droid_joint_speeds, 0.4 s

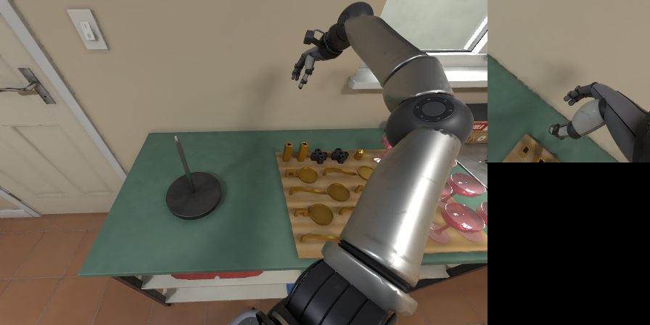R joints 162 58 10 51 -48 -64 8, 496 -548 321, 15 25 -96, 85 -53 0, 49, tips 13 8 105, 20 68 105, 5 70 105, -8 34 56. Torso joints 683. Base. Head -37 46. Camera 115 -51 577, 56 -41 -72, -60 -80 0

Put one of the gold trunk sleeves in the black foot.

[0.24, 0.69, -0.12, 0.31, -0.19, 0.37, -0.03, 0.57, 0.000, 0.015, -0.001, 0.000, -0.007, -0.001, 0.000, -0.001, -0.001, 0.000, 0.000, 0.000, -0.002, 0.000, 0.000, 0.000, 0.00, 0.00]
